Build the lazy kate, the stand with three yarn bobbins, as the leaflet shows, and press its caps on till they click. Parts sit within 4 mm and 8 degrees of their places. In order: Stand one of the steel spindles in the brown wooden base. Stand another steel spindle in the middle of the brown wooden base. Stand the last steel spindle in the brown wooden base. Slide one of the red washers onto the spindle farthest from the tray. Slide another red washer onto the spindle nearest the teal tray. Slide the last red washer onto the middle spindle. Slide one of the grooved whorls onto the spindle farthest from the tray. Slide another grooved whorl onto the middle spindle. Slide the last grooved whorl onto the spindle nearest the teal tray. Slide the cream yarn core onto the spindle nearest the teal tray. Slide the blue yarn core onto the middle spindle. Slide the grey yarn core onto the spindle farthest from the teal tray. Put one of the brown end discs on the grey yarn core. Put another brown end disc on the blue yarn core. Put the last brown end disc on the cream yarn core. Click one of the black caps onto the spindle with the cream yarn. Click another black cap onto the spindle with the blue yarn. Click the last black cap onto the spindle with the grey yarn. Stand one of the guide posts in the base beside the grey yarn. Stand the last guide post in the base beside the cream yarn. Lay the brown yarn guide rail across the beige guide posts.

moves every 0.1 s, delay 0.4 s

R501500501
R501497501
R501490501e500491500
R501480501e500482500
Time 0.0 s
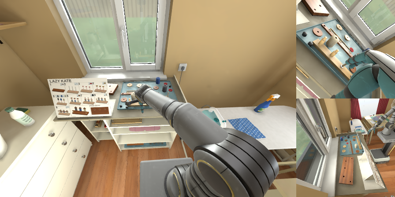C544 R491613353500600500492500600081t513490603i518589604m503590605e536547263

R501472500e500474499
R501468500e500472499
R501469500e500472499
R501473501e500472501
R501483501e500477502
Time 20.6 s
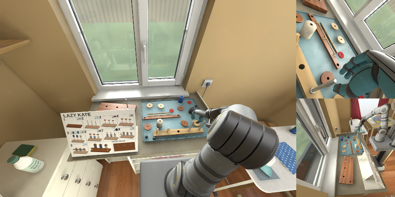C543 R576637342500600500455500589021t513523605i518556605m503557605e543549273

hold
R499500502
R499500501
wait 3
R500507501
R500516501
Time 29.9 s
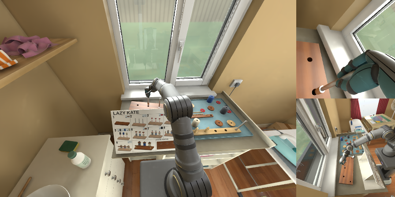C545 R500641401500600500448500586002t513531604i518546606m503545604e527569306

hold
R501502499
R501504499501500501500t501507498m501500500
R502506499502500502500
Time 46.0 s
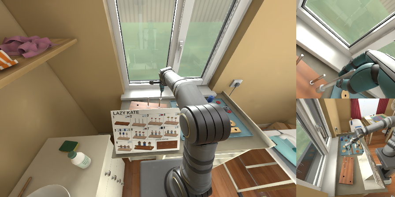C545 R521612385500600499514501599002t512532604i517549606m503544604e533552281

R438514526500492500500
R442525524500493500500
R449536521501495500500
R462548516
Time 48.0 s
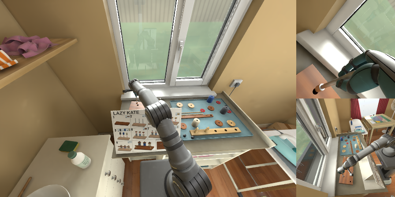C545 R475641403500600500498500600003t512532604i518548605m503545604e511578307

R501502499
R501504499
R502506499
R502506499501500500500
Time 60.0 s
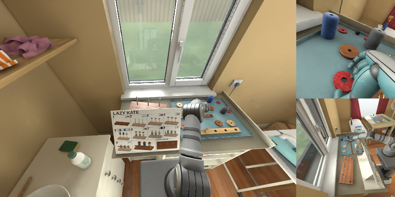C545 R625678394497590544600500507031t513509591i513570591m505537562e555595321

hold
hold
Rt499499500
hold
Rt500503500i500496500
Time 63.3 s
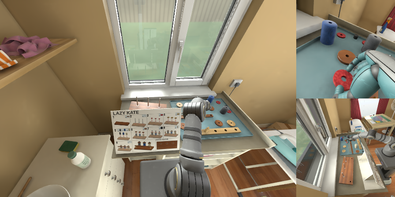C545 R625670393497590544600500507022t514516591i514562591m505538554e554591320

R452479504499482500500
R442486505499480500500t500502499
R435489506500479500500t500503499i500496499
R432490505500479500500
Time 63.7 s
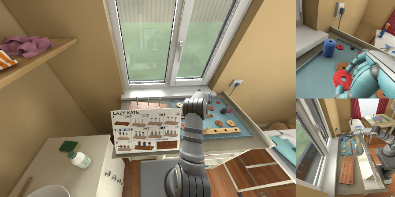C545 R619652394496590544599500510021t513516591i514562592m505537556e550580315

R431491506500479501500
R431491506499479501500i501495498
R432491506499480501500
R432490506500480500500
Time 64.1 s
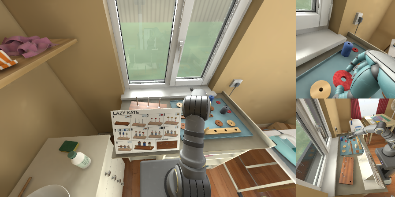C545 R600647395486590542595499533021t513516591i514562592m505537557e545570308

R432491506500479500500i500496499
R432491506500479500500
R432491506500479501500
R432490506500479501500
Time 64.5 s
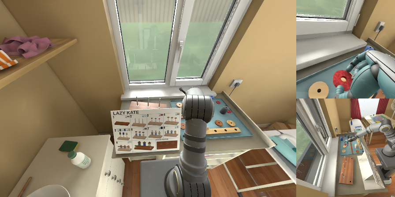C545 R576644397477590537584500554021t514516591i514562592m505537557e541564302

R432491506500479501500
R432490506500479500500
R432491506500479500500
R431490506500479500500i501495498
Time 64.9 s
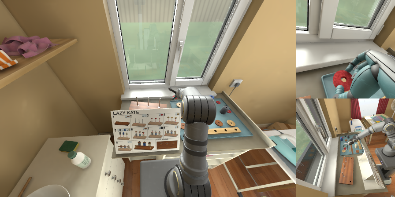C545 R553641399469590531569499572021t514516591i514562592m505537557e539561298

R431491506500480501500t500504499m500500499
R432490507500480501500i501494498m500500498
R432491507500480501500
R432491507500479501500
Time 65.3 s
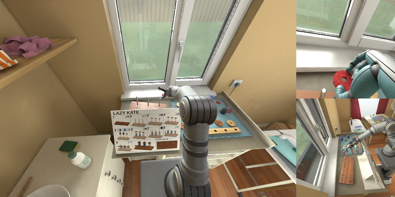C545 R530638400463590522550499587021t514516591i514562592m505537557e538560297

R432491506500479501500m500500499
R435491506500480501500
R443492505500483500500
R454494504500486500500
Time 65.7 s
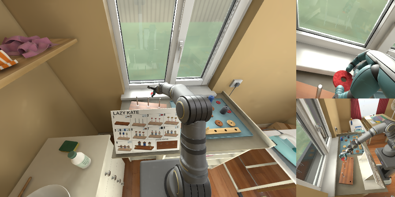C545 R507635402458590513528500596021t514516591i514562592m505537555e537562300

R467501503500490500500
R478507502500493501500t500503499i500496498
R489508501i500496499m500500501
Rm500500502
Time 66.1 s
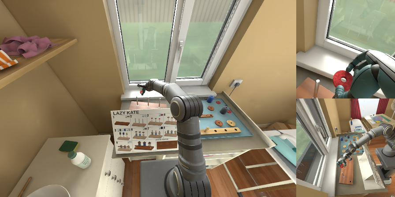C545 R486633403457590503507500600021t514516591i514562592m505537554e534567305

R499501500
hold
hold
R497509500
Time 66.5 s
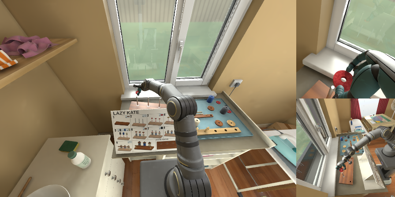C545 R479634404456590499499500600021t514516591i514562592m505537555e532571309

R493518500501500501500
R492524499
R493522499
R497519500500500501500
R499516500
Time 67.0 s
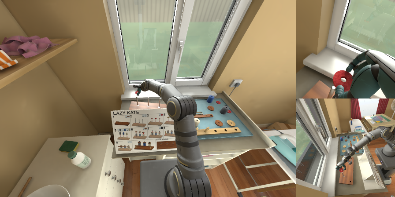C545 R478635404456590499499500600021t514516591i514562592m505537556e532571309

hold
hold
R501501500
hold
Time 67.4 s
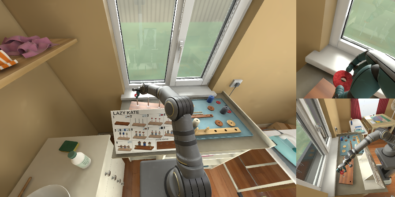C545 R475643404455589500498500600021t514516591i514562592m505537556e530574311

hold
hold
hold
hold
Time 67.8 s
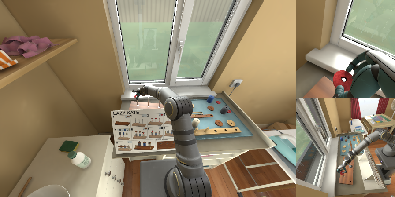C545 R475645404455589500498500600021t514516591i514562592m505537556e530575312

R501499500
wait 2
R501512500
R501526500
R501541500
R501548500
R501549500
R501546500
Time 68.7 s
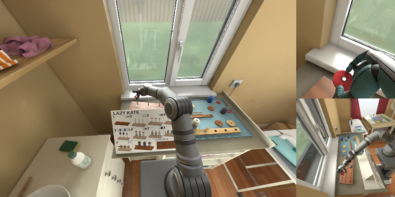C545 R475647404455589500498500600021t514516591i514562592m505537556e531575312

R500536500
R500526500
R500514499
R501506499
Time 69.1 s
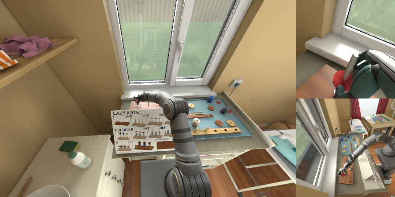C545 R476662404455589499498500600021t514516591i514562592m505537556e530582316

hold
R501500500
hold
hold
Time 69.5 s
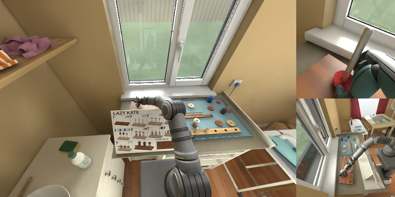C545 R475671404455589500498500600021t514516591i514562592m505537556e529587319

Rt500501500i500498499
Rt501500500i500499500
Rt500499500i500501500
Rt500498500i500502500
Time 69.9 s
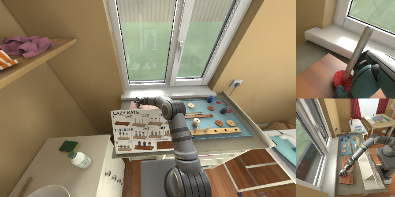C545 R475671404455589500498500600021t514516591i514562592m505537556e529588319

Rt499497500i499503500
Rt498496500i499505500m500500502
Rt499497500m500499504
Rm500500504
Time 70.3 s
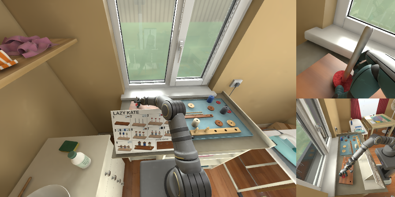C545 R475671404455589500498500600022t514515591i514562592m505537556e529588319

Rm500500504
hold
hold
hold
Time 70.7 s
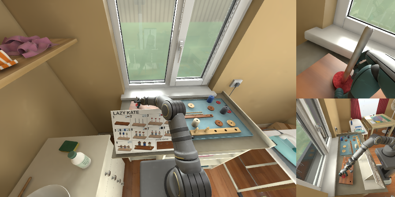C545 R475671404455589500498500600028t513511591i513567592m505537559e529588319

R501489500
R501476500
R501459500
R501447500
R501439500
R500436500e506473483
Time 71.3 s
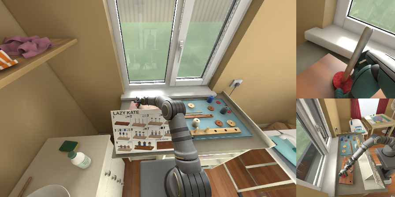C545 R475671404455589500498500600029t513511591i513567592m505537562e529587319

R500442500
R501452500
R501470500
R500484500
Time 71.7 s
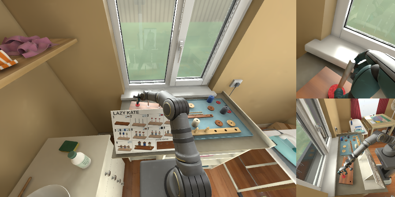C545 R476655404455589500499499600029t513511591i513567592m505537562e530579315

hold
hold
hold
hold
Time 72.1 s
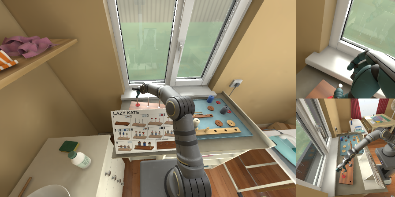C544 R477637404455589500499499600029t513511591i513567592m505537562e533571311

B500494500
B500482500
B500469500
B500457500
B500448499
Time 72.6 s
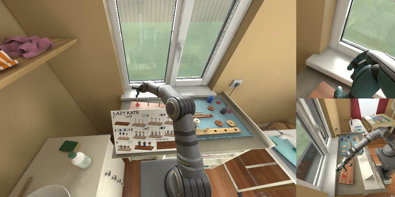C544 R477635404455589500498500600029t513511591i513567592m505537562e533570310

B499440499
B499435499
B500433500
B500433500
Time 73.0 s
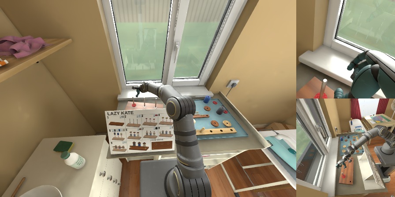C543 R479635408455589500499500600029t513511591i513567592m505537562e536570314

B500436500
B499442499
B500450499
B500460500
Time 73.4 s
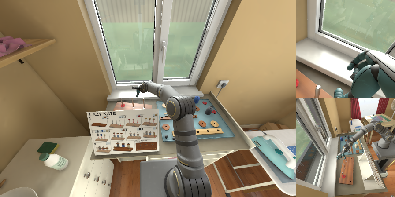C544 R477638406455589500499500600029t513511591i513567592m505537562e533573312

B500472500
R499500500 B500486500
hold
hold
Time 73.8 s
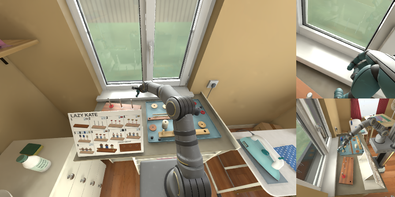C544 R478635407455589500499500600029t513511591i513567592m505537562e534570314

hold
hold
hold
hold
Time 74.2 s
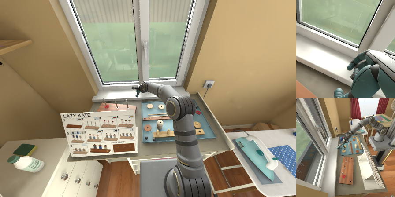C544 R474637406455589500498500600029t513511591i513567592m505537562e530572312

R513501501500502500500t500498500i500502500
R527502502500504500500
R546505503500507500500
R558507504500509500500
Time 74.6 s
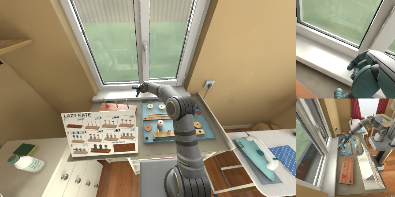C544 R474637406455589500498500600029t513511591i513567592m505537562e531571312

R566509505500511500500
R570509505500512500500
R571509505499512500500
R571509505499511499500
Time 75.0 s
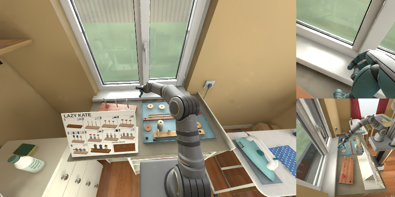C544 R484638407455589502503500600031t513509591i513569592m505537562e534570312

R571509505500511499500
R571510505500511499500
R571510505500512500500
R571510505500512500500
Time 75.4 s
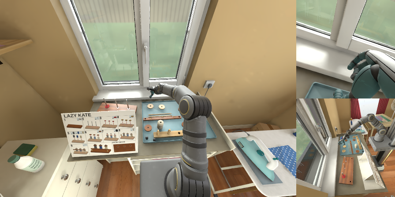C544 R507641409455589508517500599032t513509591i513569592m505537562e542568310

R571510505500512500500
R571510505500512500500
R570509505500511500500
R570509505500511499500
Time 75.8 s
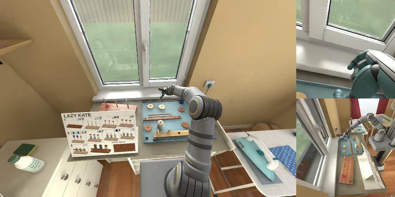C544 R530644411457589513529500596032t513509591i513569592m505537562e551569309

R570509505500512499500
R571510505500512499500
R571510505500512500500
R570511505500512500500
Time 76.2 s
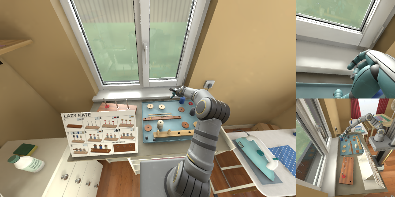C544 R553647413459589519542500591032t513509591i513569592m505537562e559572309

R569513504500513500500
R565518504500514499500
R555530504500511499500
R543541504
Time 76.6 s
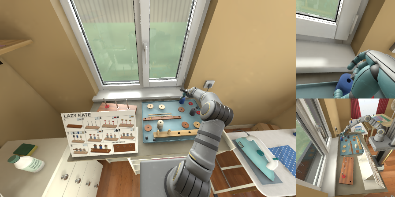C544 R577651415463590524554500584032t513509591i513569592m505537562e566578310

R527545502
R514540501
R505527500
hold
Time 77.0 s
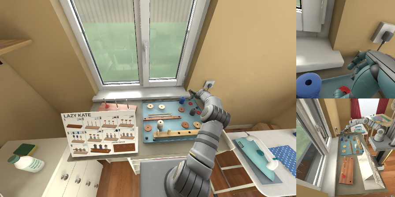C544 R598658417466590528565500576032t513509591i513569592m505537562e571588313

hold
hold
hold
hold
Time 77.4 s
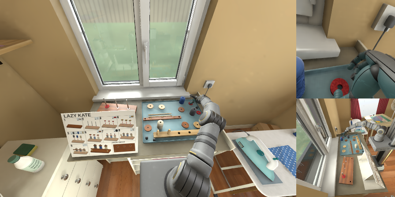C544 R603670417467590529566500576032t513509591i513569592m505537562e574600315

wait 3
R499507500
R499514500
R499519500
R500517500
R500512500
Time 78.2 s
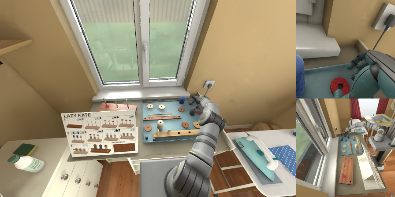C544 R603671417467590529566500575032t513509591i513569592m505537562e574600315

hold
hold
Rt500502499i500498499
Rt500505499i500496499
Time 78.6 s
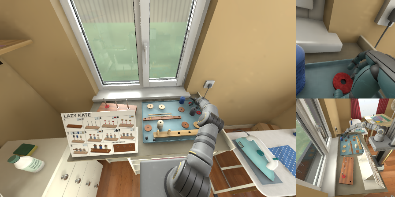C544 R603676417467590529566500575032t513509591i513569592m505537562e575604316

hold
Rt501505500i501495500
Rt501504500i501495500
hold
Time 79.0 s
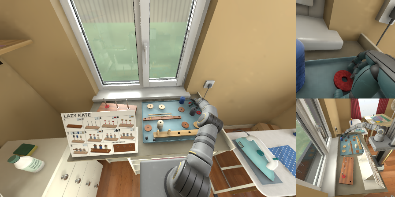C544 R603677417467590529566500575030t513510591i513568591m505537562e575605316

Rt500502500i500495500
Rt500498500i500499500
Rt500501500i500497500m500500499
Ri500498499m500500497
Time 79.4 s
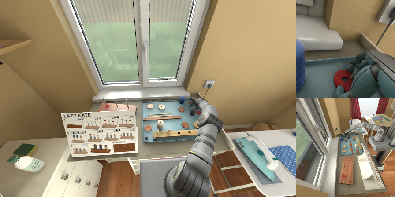C544 R603677417467590529566500575022t514515590i514563591m505537562e575605316

Rt500503499i501496499
Rt500504499m500500497
R500500500t500503499m500500497
Rt499502499i500497499
hold
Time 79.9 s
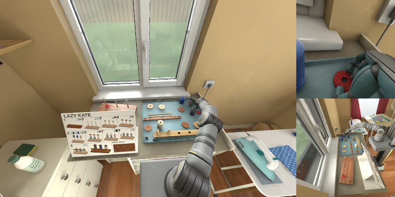C544 R603677417467590529566500575022t514515591i514561591m505537561e575605316

hold
R500488500t500502499i500496499
R500474500
R500456500
R498444500
